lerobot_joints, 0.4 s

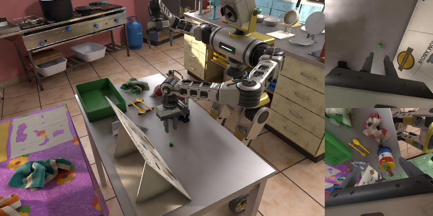R joints 84 81 -49 117 121 -100 -29, 332 -283 308, 11 41 -91, -97 26 0, 110. L joints 87 31 -91 82 88 -87 -40, 510 147 94, 0 0 -100, 100 -1 0, 31. Torso joints 431. Base. Camera 904 879 757, -36 -75 -56, -89 46 -4
{"right_j1.pos": 84.3, "right_j2.pos": 80.6, "right_j3.pos": -48.6, "right_j4.pos": 117.3, "right_j5.pos": 121.0, "right_j6.pos": -100.2, "right_j7.pos": -28.8, "right_grip.pos": 100, "left_j1.pos": 86.8, "left_j2.pos": 30.9, "left_j3.pos": -91.0, "left_j4.pos": 82.1, "left_j5.pos": 87.7, "left_j6.pos": -87.3, "left_j7.pos": -39.6, "left_grip.pos": 28, "t1.pos": 430.6, "forward.pos": 0.0, "left.pos": 0.0, "turn_left.pos": 0.0}

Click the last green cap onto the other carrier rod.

{"right_j1.pos": 84.3, "right_j2.pos": 80.6, "right_j3.pos": -48.6, "right_j4.pos": 117.4, "right_j5.pos": 121.0, "right_j6.pos": -100.1, "right_j7.pos": -28.8, "right_grip.pos": 100, "left_j1.pos": 82.1, "left_j2.pos": 30.9, "left_j3.pos": -92.2, "left_j4.pos": 79.7, "left_j5.pos": 84.3, "left_j6.pos": -82.8, "left_j7.pos": -41.4, "left_grip.pos": 28, "t1.pos": 430.7, "forward.pos": 0.0, "left.pos": 0.0, "turn_left.pos": 0.0}
